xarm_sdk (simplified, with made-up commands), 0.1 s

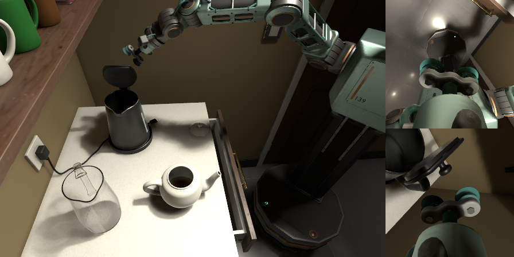R 584 -764 1232, 43 -63 -65, 29 -59 76, 40. L 380 -50 1410, 3 -8 -100, -46 -89 6, 40. Camera 1023 -141 1633, -55 -42 -72, -63 77 3
right.set_servo_cartesian([583.9, -763.7, 1232.3, 130.6, -4.3, 31.0])
right.set_gripper_position(850)
left.set_servo_cartesian([379.8, -50.2, 1409.6, 176.8, -3.3, -27.0])
left.set_gripper_position(850)

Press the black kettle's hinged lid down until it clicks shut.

right.set_servo_cartesian([608.3, -773.1, 1226.9, 130.3, -3.6, 31.1])
left.set_servo_cartesian([380.1, -49.6, 1409.5, 176.8, -3.3, -27.0])
